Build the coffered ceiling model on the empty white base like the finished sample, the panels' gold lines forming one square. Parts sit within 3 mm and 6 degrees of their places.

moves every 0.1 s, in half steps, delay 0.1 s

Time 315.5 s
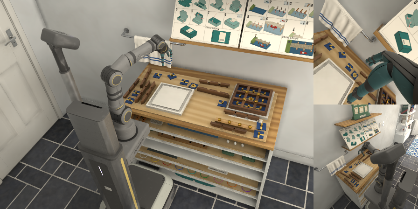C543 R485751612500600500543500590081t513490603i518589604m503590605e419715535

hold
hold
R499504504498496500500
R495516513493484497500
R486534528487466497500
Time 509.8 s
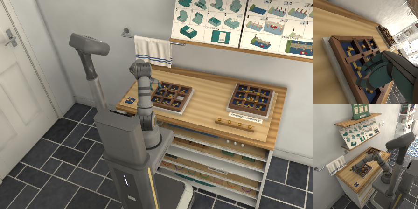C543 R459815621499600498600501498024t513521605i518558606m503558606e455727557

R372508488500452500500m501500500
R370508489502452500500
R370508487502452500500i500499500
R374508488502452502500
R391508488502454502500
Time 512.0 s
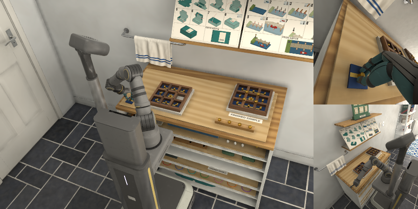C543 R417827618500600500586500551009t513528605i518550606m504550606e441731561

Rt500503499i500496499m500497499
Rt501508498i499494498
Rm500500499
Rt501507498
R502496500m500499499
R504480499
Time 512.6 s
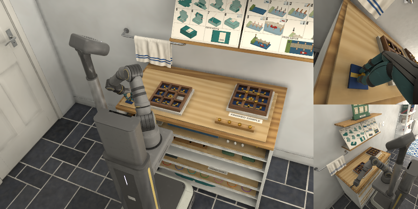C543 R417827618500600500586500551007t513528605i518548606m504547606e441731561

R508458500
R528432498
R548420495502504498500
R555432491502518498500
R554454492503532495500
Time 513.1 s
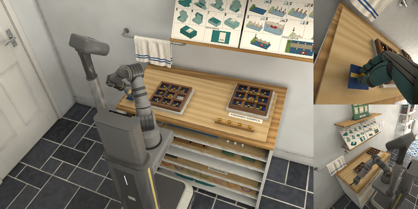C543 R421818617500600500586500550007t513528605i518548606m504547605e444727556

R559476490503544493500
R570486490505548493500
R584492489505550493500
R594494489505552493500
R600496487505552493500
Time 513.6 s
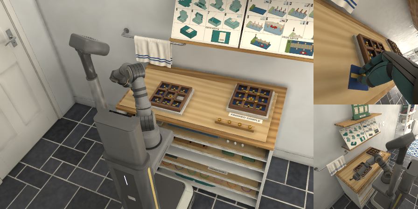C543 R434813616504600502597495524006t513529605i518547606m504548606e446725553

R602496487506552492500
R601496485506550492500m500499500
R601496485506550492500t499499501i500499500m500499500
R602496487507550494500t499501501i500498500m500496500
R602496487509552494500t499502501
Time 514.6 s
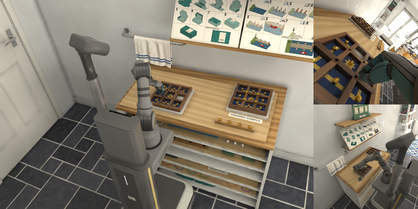C543 R471812611515599505591489459000t513534605i518543606m504542605e454725554

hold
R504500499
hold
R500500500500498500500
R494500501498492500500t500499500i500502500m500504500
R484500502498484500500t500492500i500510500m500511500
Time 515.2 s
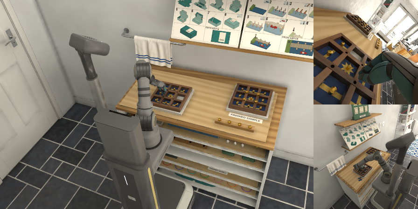C543 R475812610516599505588488453000t513534604i518542606m504542605e455725554

R472502502496474501500t500487500i501514500m500511500
R462502503494466501500i500513500m500511500
R453504503495458503500
R449504503493454504500
R447506502493450504500
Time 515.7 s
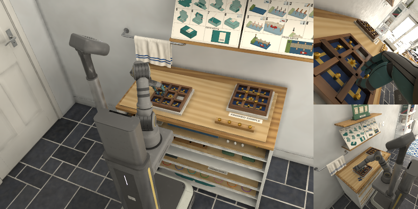C543 R469812611514599505594488469022t512522604i518556606m504556605e454724552

R447506502493450504500
R445506502493450504500
R448504504493450506500
R448504504493450506500
R448504504494450508500
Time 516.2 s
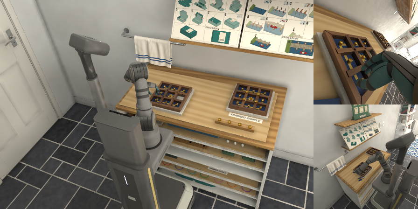C543 R457814611510599504599490505024t513521604i518557606m504557605e451722548

R451506503494450508500
R456506504494450508500
R462506503494450508500
R466506504494452508500
R466508502495456507500
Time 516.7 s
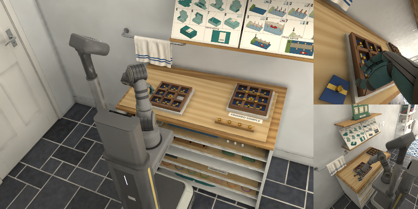C543 R448815612504600502592496538024t513521604i518557606m504557605e450720544

R464514502495462507500
R464526502
R468534503
R478528503
hold
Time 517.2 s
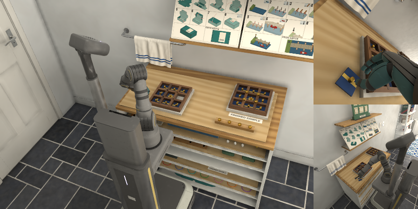C543 R441819612500600500583500556024t513521604i518557606m504557605e450720544

R498506500
hold
hold
hold
R502512500
R502526500500498500500t500503500i500496500m500498500
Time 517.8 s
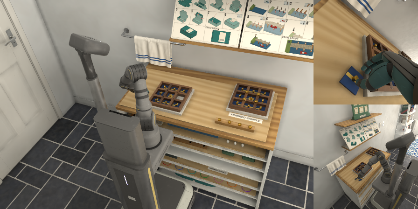C543 R440820613500600500583500556024t513521604i518557606m504557605e449721546

R502540500t500505500i500494500m500496500
R504542499i500494500m500496500
R502532500t500504500i500494500m500496500
R502518500t500504500i500494500m500496500
Rt500504500i500494499m500496500
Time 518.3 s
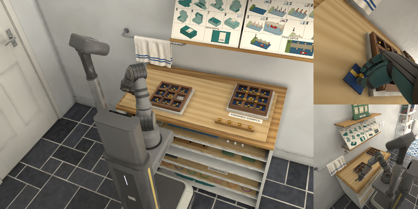C543 R440827613500600500582500557014t513526604i518551606m504553605e449723550

Rt500499500i500498499m500495500
Rm500495500
Rm500495500
Rm500495500
Rt500502500m500499500
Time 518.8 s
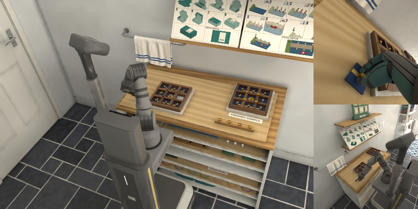C543 R440828613500600500582500557009t512525605i518548605m504546605e449723551

Rt500506498i500498499
Rm500501499
Rt500506499m500499499
Rt500504500i500497500m500498499
hold
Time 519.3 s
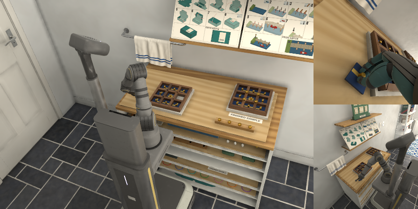C543 R440828613500600500582500557007t513527604i518548605m504546605e449723551

hold
hold
hold
R502488500
R502478500
R502468500
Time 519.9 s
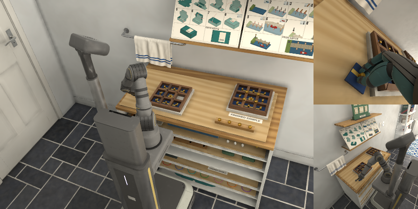C543 R440827613500600500582500557007t512527605i518547606m504546605e449723550

R502464500
R500462500
R500462500
R502462500
R504462501
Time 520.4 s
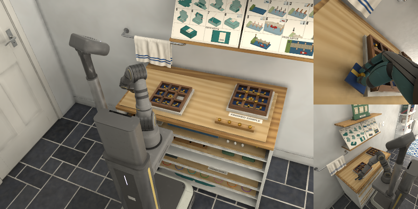C543 R440821612500600500582500557007t512527605i518547606m504546605e449721546

R510460500
R518458500500502500500
R532466497500512498500
R546476496501526496500
R566488493503536493500
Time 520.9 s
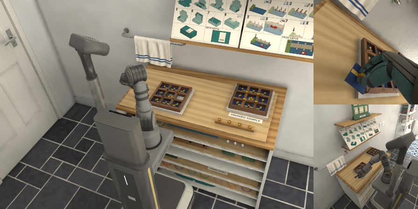C543 R443813612501600500584499554007t512527605i518547606m504546605e450718540

R582494491504544491500
R596496490506548490500
R600496489508550490500
R603496491508550490500
R602498489508550490500
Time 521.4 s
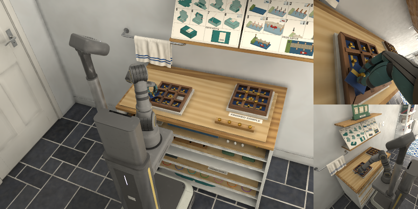C543 R457812611506600502595494530007t512527605i518547606m504546605e451718541

R602498489508548490500
R600498489510548490500
R602496489510548490500
R603496491512548491500
R602498489512548491500
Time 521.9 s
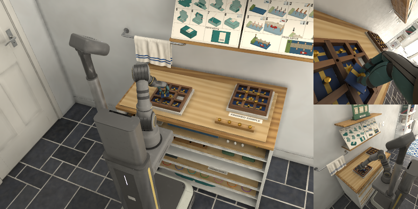C543 R477811609514599505599487497007t512527605i518547606m504546605e454720544

R598498490512548491500t501504499m500499500
R582498491512546491500e526514525
R566500493513544493500
R554508496511530495500
R548516495505518497500i499496498
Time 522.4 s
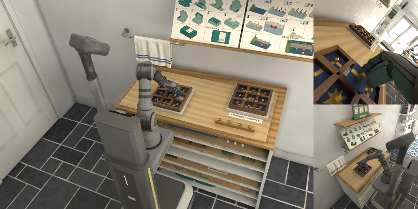C543 R496811607522597508591483463007t513527605i518548606m504546606e459722548

R536516496
hold
hold
hold
hold
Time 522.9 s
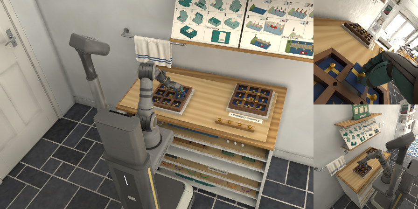C543 R501813607523597508589482458007t513527605i518547605m504546605e461724551

R500504500500502502500
R500510502498506502500
R500514502497508503500
R502514502495508503500
R500510500
R500506500496504501500
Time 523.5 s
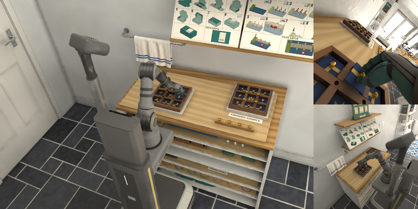C543 R501815607522597505588483455007t513527605i518547605m504546605e461725553

R498504498
R496502499
R498506498499500504500
R500508500498500509500
R504512501496500511500
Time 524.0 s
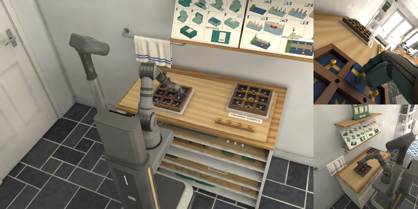C543 R500816607521598504587483454007t513527605i518547605m504546605e462726554

R504514501495500513500
R504514501495500515500
R505514503494500518500
R507514503494500520500
R509516502492500520500
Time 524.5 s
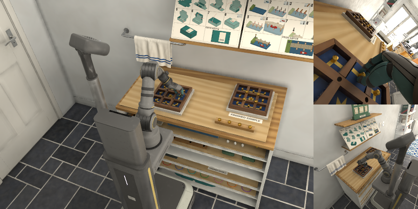C543 R501819607511599500588490454007t513527605i518548605m503546606e464726555

R507516503494500518500
R507516503495500515500
R504514501496500511500
R506514501496500509500
hold
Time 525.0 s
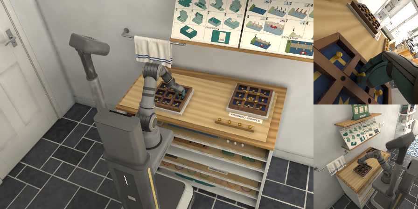C543 R502822607501600497589497454007t513527605i518548605m503546606e467728556

hold
hold
hold
Rt500502500i500498500
R500498500t500501500i500500501m500501500
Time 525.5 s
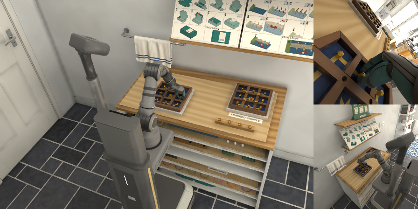C543 R502823607499600496589499454007t513527605i518548605m503546606e468729557

Rt500499500i500501500
Rt500498500i500502499m500502500
Rt500498500i500502499m500503500
R502496500t500498500i500503500m500503500
R502480500m500503500
R505462495t500500499m500503500
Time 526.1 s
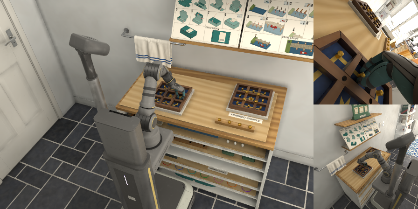C543 R502823607499600496589499454012t513525605i518550605m503548605e467729557

R520450481t500501500
R540450460t500499500i500502500m500505500
R567464435502498500500t500494500i500508500m500510500
R587480416
R599494405502498498500m500505500
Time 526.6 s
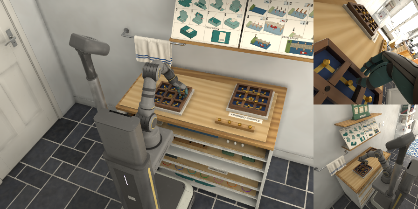C543 R507815602499600496589499455019t512523605i518554605m503555605e467725551

R604498400
R606500400501498496500
R606500398
R606502398
R606502398502498498500
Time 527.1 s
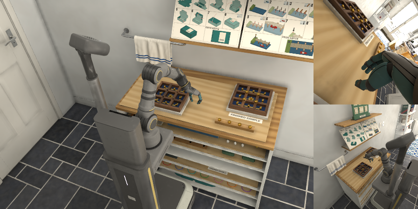C543 R526814584501600497590498456028t512519605i518559605m503560605e468721541

R606500398
R606500400501498496500
R603500403
R596504408501500496500
R577510425
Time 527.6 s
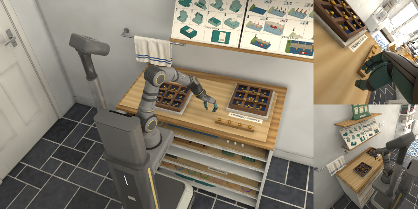C543 R547815564502600498590497457028t512519605i518559605m503560605e472720536

R557518444502500498500
R533516466
R517510484e515504494
hold
hold
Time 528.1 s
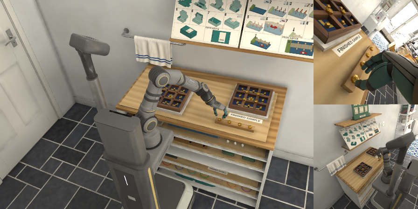C543 R558817553503600499590497457028t512519605i518559605m503560605e477722536

hold
hold
R500514502
R501526504500498500500
R501538504
